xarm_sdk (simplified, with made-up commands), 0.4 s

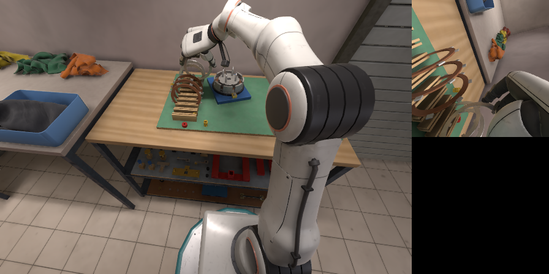R 743 270 933, 61 1 -80, -1 100 1, 89, tips 21 -9 177, 22 140 179, 9 63 90, -14 61 80, -31 59 72. Base. Head 5 52. Camera 17 164 1313, 62 6 -78, 9 -100 0
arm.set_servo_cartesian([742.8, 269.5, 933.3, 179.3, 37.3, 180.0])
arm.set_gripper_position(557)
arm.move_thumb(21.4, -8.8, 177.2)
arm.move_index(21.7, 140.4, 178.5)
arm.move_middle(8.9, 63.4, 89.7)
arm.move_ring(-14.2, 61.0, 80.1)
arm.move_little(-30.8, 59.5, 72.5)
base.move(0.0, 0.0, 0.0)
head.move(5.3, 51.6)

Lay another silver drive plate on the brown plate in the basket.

arm.set_servo_cartesian([746.3, 228.4, 956.9, 174.2, 30.4, 172.6])
arm.set_gripper_position(466)
arm.move_thumb(21.3, 6.1, 180.1)
arm.move_index(22.0, 125.4, 181.4)
arm.move_middle(8.9, 63.2, 90.0)
arm.move_ring(-14.2, 60.6, 80.3)
arm.move_little(-30.2, 59.5, 72.3)
base.move(0.0, -0.1, 0.0)
